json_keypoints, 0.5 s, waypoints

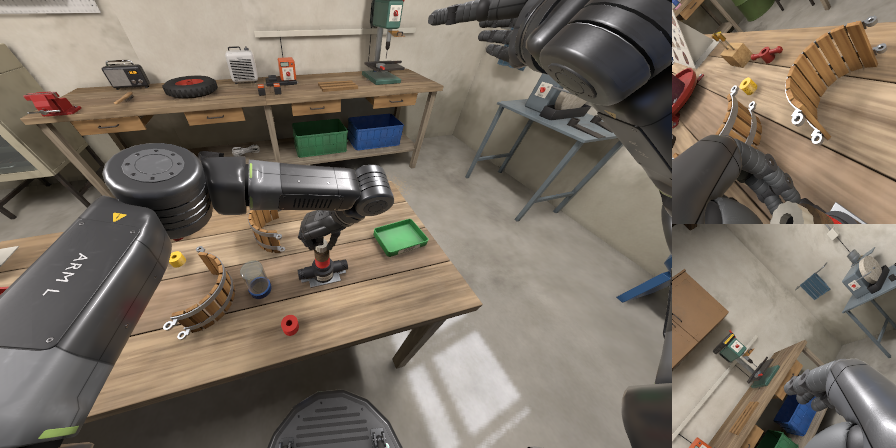R 512 -222 566, 87 49 -10, 49 -87 3, 96, tips 15 -12 123, 21 106 124, 4 106 125, -13 107 122, -28 104 102. L 465 0 145, 1 0 -100, -29 -96 0, 25, tips 14 -26 124, 24 -66 126, 6 -65 126, -10 -43 55, -22 -42 51. Base. Head -4 42. Camera 103 -9 584, 70 -6 -71, -8 -100 0
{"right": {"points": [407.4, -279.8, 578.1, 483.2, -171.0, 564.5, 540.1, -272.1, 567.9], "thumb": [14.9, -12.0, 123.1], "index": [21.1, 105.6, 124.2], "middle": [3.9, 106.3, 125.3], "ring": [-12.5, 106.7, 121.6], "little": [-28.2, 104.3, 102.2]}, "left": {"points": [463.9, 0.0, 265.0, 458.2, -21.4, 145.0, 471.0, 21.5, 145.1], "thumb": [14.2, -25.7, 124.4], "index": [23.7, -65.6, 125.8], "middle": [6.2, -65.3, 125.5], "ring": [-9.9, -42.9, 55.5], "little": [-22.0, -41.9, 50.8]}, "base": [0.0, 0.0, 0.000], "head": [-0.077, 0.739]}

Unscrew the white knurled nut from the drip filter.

{"right": {"points": [407.6, -280.2, 577.9, 483.4, -171.5, 564.2, 540.3, -272.5, 567.6]}, "left": {"points": [464.7, -0.2, 264.3, 446.7, -20.1, 144.3, 483.8, 19.6, 144.4], "thumb": [14.0, -20.5, 124.4], "index": [23.8, -69.8, 125.7], "middle": [6.1, -71.5, 125.6], "ring": [-10.2, -42.7, 55.6], "little": [-21.3, -41.0, 51.6]}, "base": [-0.1, 0.0, 0.000]}
